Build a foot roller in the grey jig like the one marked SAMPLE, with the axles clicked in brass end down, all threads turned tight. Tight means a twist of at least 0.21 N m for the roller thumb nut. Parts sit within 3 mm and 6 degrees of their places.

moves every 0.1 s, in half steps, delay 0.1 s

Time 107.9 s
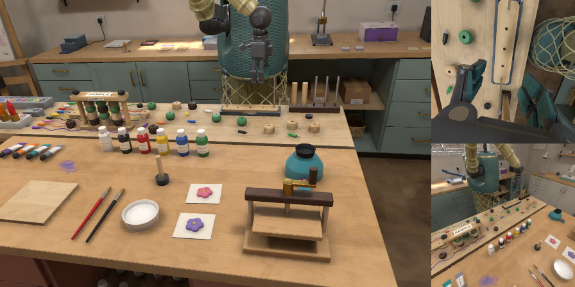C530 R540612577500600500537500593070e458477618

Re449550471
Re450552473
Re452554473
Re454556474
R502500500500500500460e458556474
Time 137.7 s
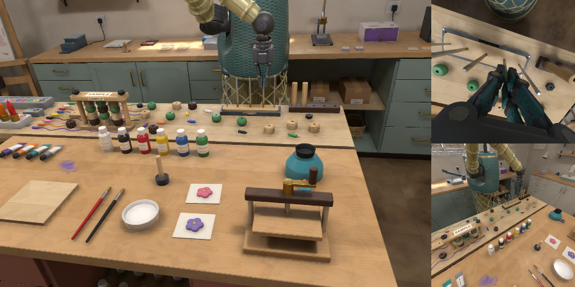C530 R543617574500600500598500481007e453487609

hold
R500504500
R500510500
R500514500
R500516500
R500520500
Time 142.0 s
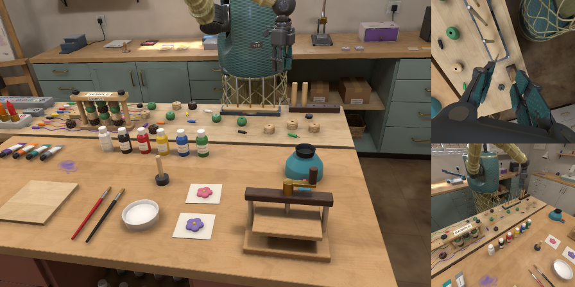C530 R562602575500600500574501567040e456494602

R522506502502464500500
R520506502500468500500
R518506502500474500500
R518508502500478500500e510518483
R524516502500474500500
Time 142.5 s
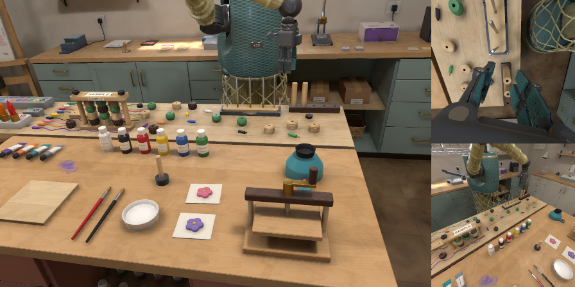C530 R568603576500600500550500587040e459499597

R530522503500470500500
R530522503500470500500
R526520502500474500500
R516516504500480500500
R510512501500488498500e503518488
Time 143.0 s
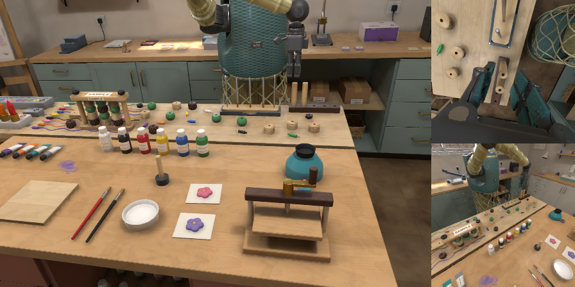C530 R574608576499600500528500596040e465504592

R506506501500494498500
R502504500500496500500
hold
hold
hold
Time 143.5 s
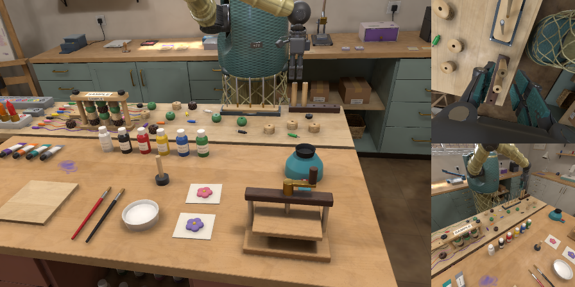C530 R576610577500600500519500598040e466506590

hold
R500512500
R500528500
R500548498e507522485
R500562498e512530481
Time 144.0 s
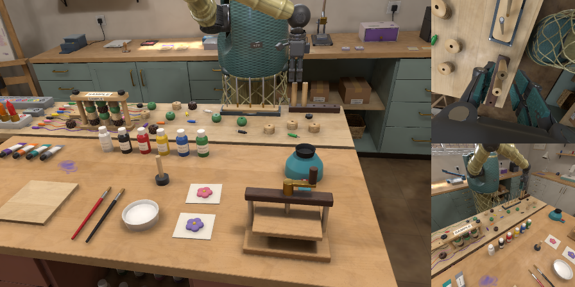C530 R576614577500600500520500598040e467507589

R500570500e514532479
R500568500e516530481
R500552500e511522485
R500536500e507516491
R500518502e505508494
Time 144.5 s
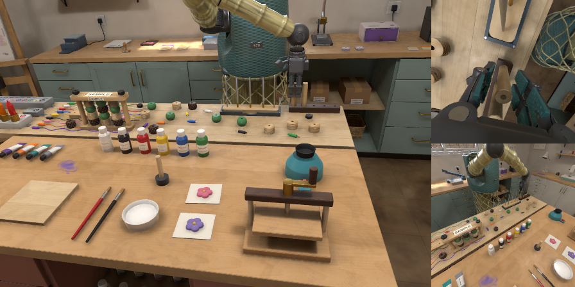C530 R576631576500600500520500598040e471515584

hold
hold
hold
R500500500500500500460
hold
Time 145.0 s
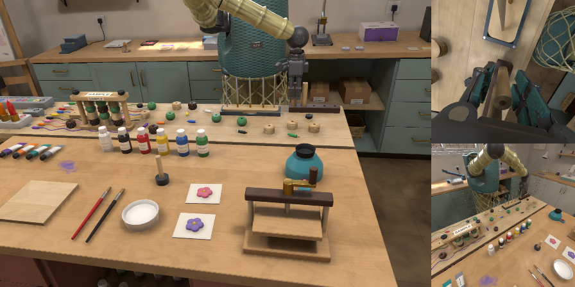C530 R576632576500600500519500598040e471516584

hold
hold
hold
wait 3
R500484500
R500466500
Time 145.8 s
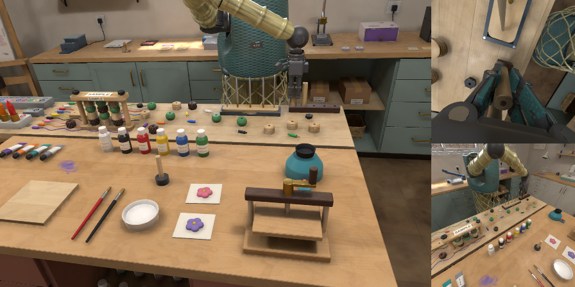C530 R576632576500600500519500598017e471516584

R500440500e484474517
R500418502e478466524
R500402500e475458530
R498394500e475456532
R490394503e469458533
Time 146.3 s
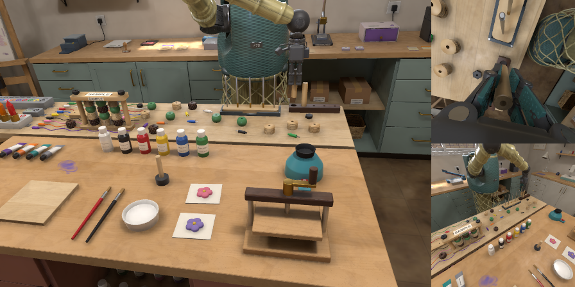C530 R576615576500600500519500598017e467508589

R476400504e458462536
R451412505e440468540
R429428507e422476543
R411452510e409490544
R401472511e403500545
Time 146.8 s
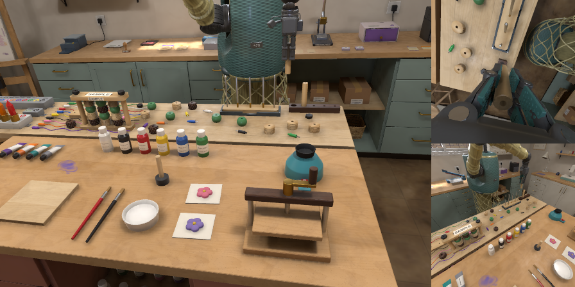C530 R566590577500600500519500598017e452499600

R396488512e401510547
R394494512e401516549
R392500512e401522551
R392502512e402524555
R394502512e406526559
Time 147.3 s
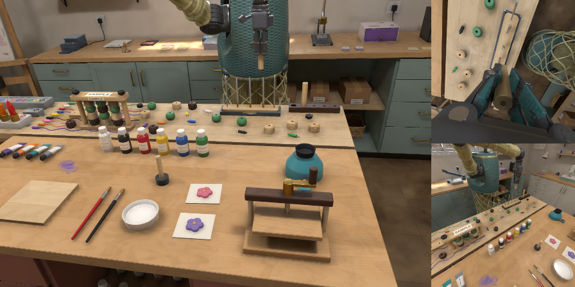C530 R541585580501600500519500598017e425502613

R396500512500498502500e410532562
R409502509e422532555
R427502509e439526546
R451502505
R472502503
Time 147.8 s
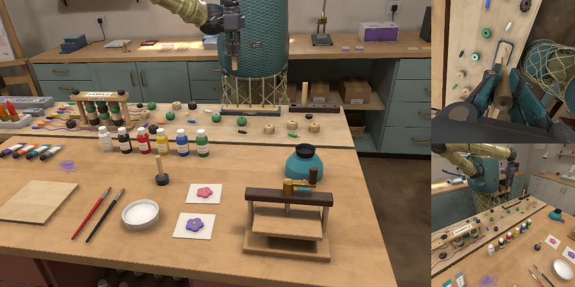C530 R514585583501600500518500598017e402510628

R486500501
R492500501
hold
hold
hold
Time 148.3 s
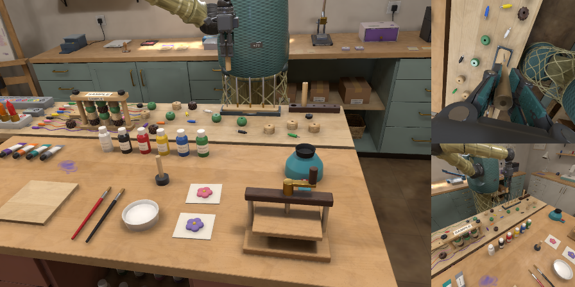C530 R508585584500600500518500598017e399511631

R496506500
R488514501
R482520504
R482524504
R490522501
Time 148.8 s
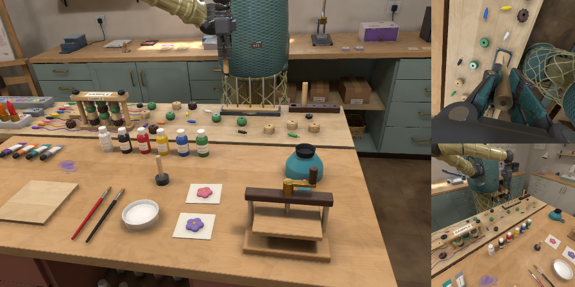C530 R505589584500600500519500598017e397513632

R498518500
R502510500
hold
hold
R500512500e497512494
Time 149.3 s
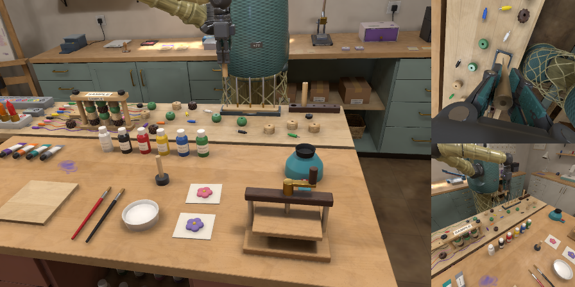C530 R504592584500600500518500598017e396514632

R502530500
R500554500
R500574500
R502584500e500534474
R502588500e501540470
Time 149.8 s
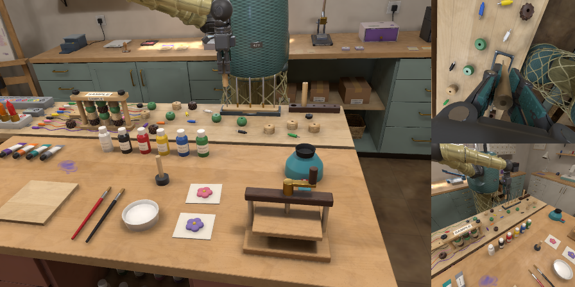C530 R504605584500600500519500598017e396518629

R500588500e503536472
R500580500e504532474
R502560500
R500538502
R500518502
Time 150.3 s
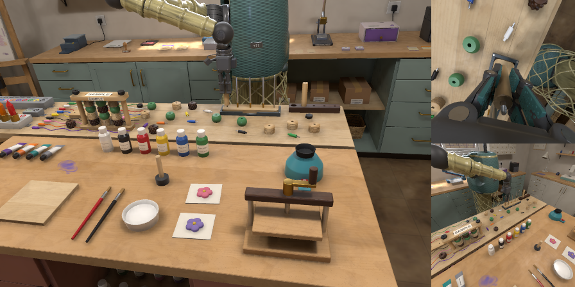C530 R504626584500600500519500598017e397527621

R500504500500500500523
hold
hold
hold
hold
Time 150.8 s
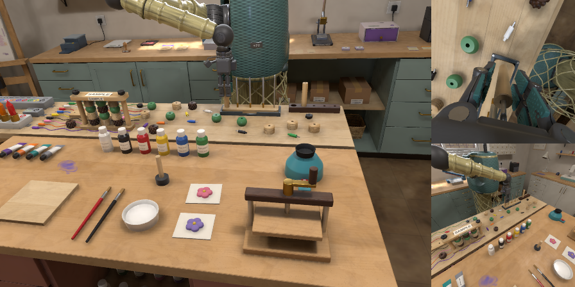C530 R504627584500600500519500598040e398528621

hold
R502486502
R502466502
R500438500e492478521
R502416500e493472527
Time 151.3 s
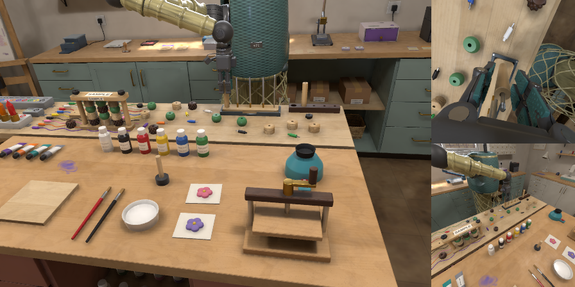C530 R504622584500600500518500598040e397526622

R512408499e500464522
R528412497e517458508
R557440493e544456476
R585470490e571458447
R602490486e589462432
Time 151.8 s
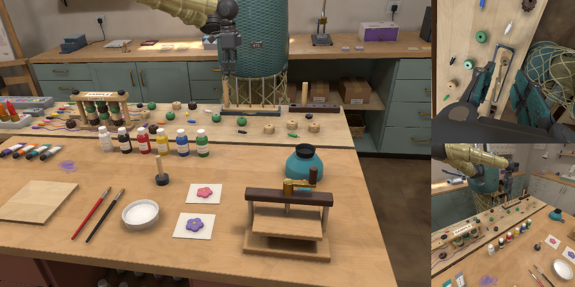C530 R513602584500600500519500598040e401517624

R608498486e595468431
R610500488e597476433
R610502488e598480437
R610504486e600484441
R610506486500502498500e600488445
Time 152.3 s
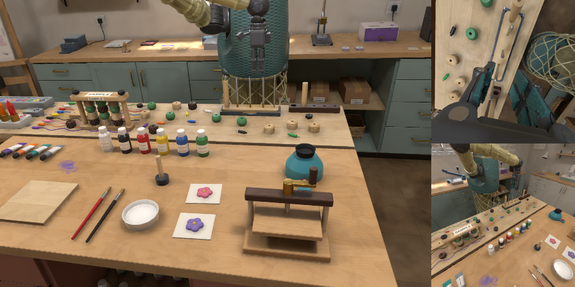C530 R541601580499600500519500598040e427508606

R608510486e601494449
R608514486e603498454
R608520488e603504456
R606524488e600510459
R593526489e590514466
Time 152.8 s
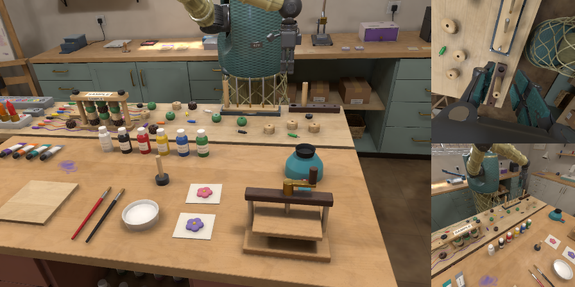C530 R570605577499600501519499598040e456506593

R577526491e575514475
R553520493e552512483
R533514495e531510489
R518508498e515506493
R508504499
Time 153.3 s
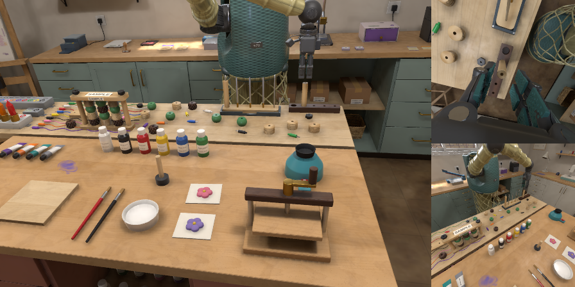C530 R586610575500600500519500598040e474510587

R504502500
hold
R500500500
hold
R500502500
R500514500
R498528498
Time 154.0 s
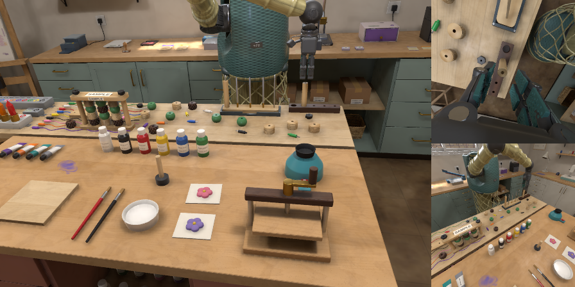C530 R587610575500600500519500598040e475510586

R498546498e507522489
R500562498e510530483
R500570500e514532481
R500568500e514530483
R500554500e511524487
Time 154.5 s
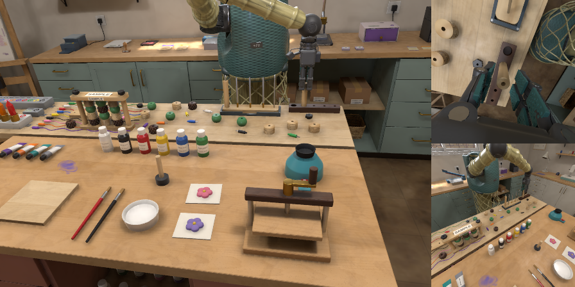C530 R587624574500600500519500598040e478516583

R500536500e507518491
R500516500e502508496
Re500502500
hold
R500500502498500500460
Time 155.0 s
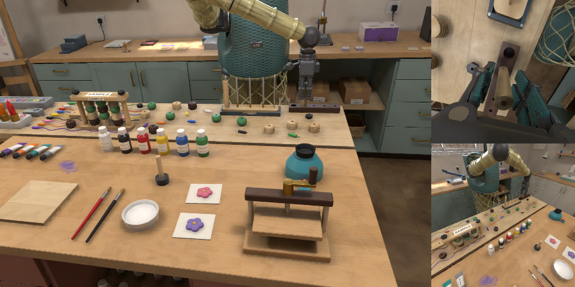C530 R587632574500600500519500598040e480520581

R500500500
hold
hold
hold
hold
hold
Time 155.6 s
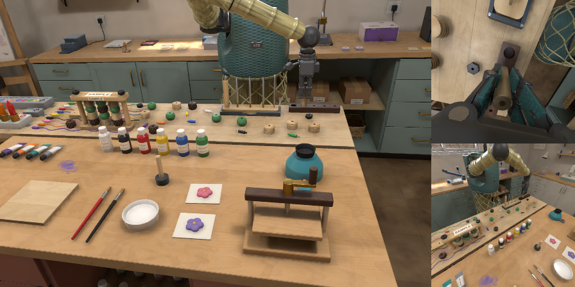C530 R586632574500600500519500598017e480520581

hold
R500486500
R498470502
R494446501e479478512
R484426500e466470519
R470414499e453462526
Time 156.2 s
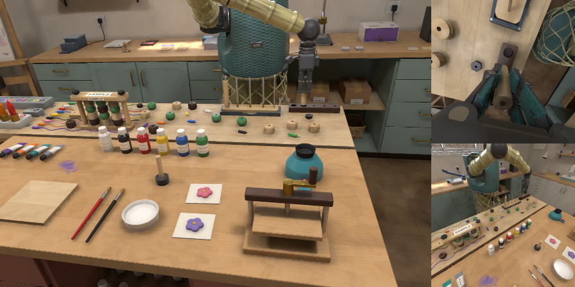C530 R586626574500600499519501598017e478517583

R458410500e443460531
R450412501502500500500e436464534
R446416501e434466536
R444416501e436468538
R444418501e438472538
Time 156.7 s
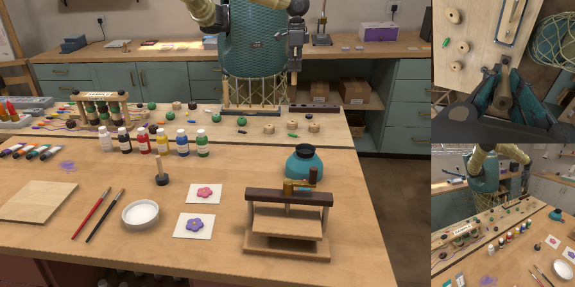C530 R573600574501600500519500598017e462506591

R448432501e442480535
R452448499e451486529
R462468498
R474484500
R484496500500498502500
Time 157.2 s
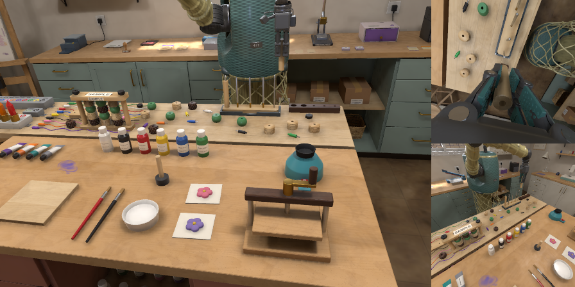C530 R560586574501600500519500598017e447501600

R490498499
hold
hold
hold
R494506501
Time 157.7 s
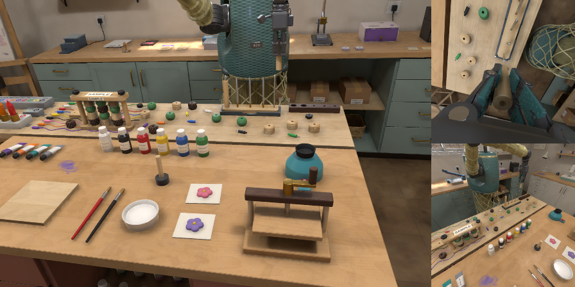C530 R558585574500600500518500598017e445501601

R488514503
R482522502
R482524500e482518496
R490522499e488516495
R498518500
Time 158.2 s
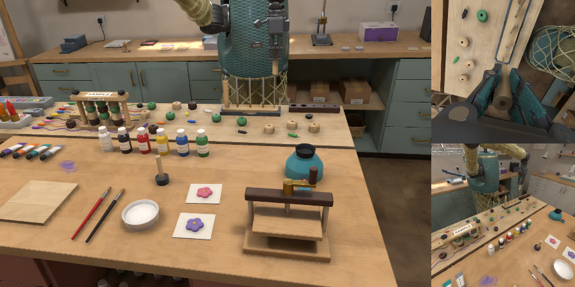C530 R555590574500600500518500598017e442503601

R502510502
hold
hold
hold
R500514500
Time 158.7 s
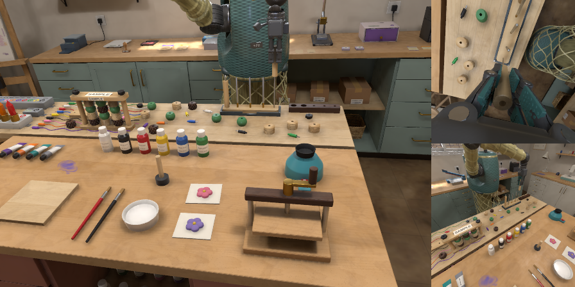C530 R555592574500600500518500598017e442504601

R500530500
R500554500e504522482
R500574500e506532476
R500586498e511536473
R500588500e511536473
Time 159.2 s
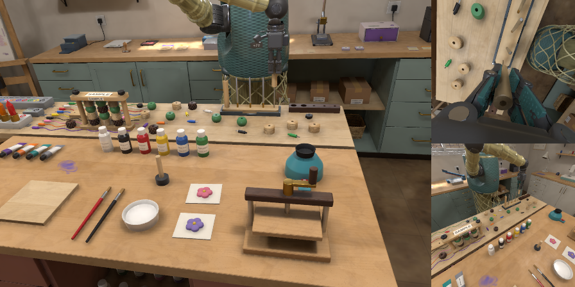C530 R554606574500600500518500598017e443508597

R502586502e513536473
R502580502e512536475
R500560500
R500538500
R500518500
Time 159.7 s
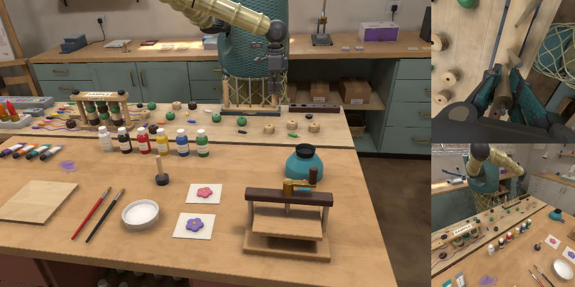C530 R555626574500600500518500598017e446518590

R500504502500500500523
R500498500
hold
hold
hold
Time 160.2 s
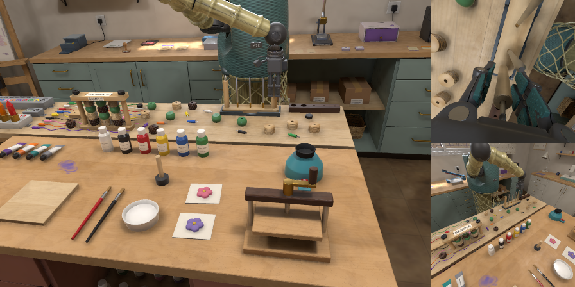C530 R554627574500600500518500598040e447519590

hold
hold
hold
hold
R502486500
R502468500
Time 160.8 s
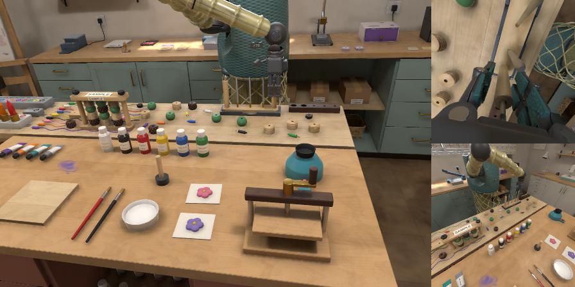C530 R555627574500600500518500598040e447518590

R500438502e486474519
R498416502e479468526
R490408503e471462533
R475416508e462468537
R448440515e439478544
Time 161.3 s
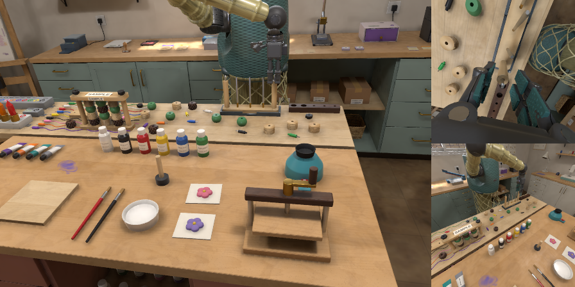C530 R554613574500600500518500598040e443511596

R419470522e419496550
R401490527e404508555
R395498528500500500518e402514561
R397500528e401520565
R397500528e405526569
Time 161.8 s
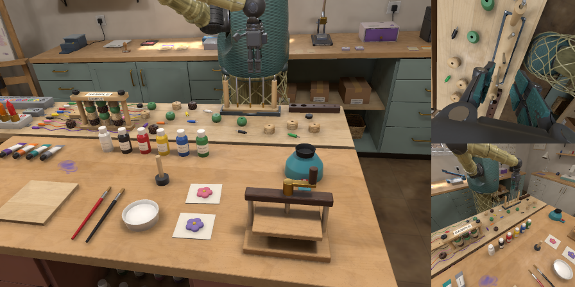C530 R535601579501600499518500598040e420510610

R395500528e406530575
R395502530e408534580
R397510528e412542580
R399520527e418550581
R403538527e424560577
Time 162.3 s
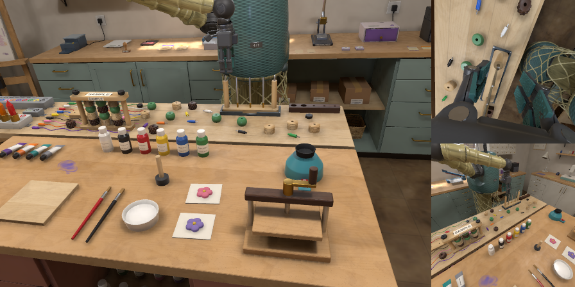C530 R504602588501600499518501598058e394519631

R409552525e433562572
R419566522e442566563
R426576519e450570556
R430582519e457570554
R432582520e460566558
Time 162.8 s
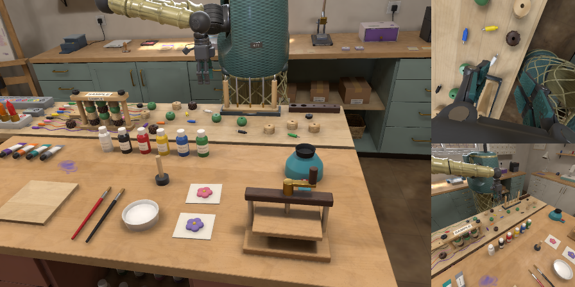C530 R481617594501600500518500598058e376537650

R436580518e466562557
R444572517e473556552
R461554512e482540536
R479534506e493524515
R492516501e497508506
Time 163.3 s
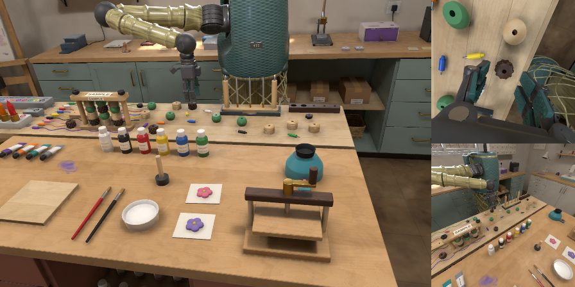C530 R466636598501600500518500598058e367553664

Re500504500
hold
hold
R504514500
R506528503
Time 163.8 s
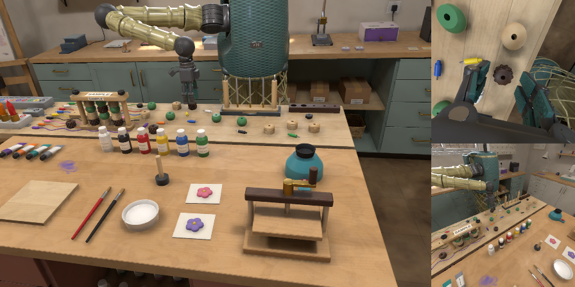C530 R464639599500600500518500598058e367554665

R504536500
R502534500
R502520502
hold
R502498500
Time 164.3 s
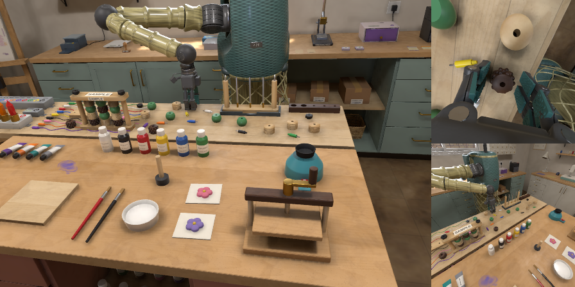C530 R464647599500600500519500598058e368555662

R500500500500500500460
R500500500502500500460
R500500500500500500460
R502498500500500500490
R502498500500500500490
